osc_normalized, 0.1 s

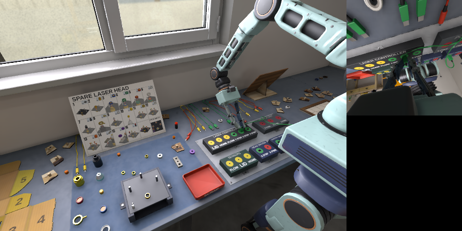R 361 46 61, -71 0 -70, -1 -100 1, 22. Base. Camera -118 592 587, 76 -32 -57, -41 -91 -4

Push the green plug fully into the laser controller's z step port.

[0.000, 0.000, 0.000, 0.000, 0.000, 0.000, 0.82, 0.000, 0.000, 0.000]
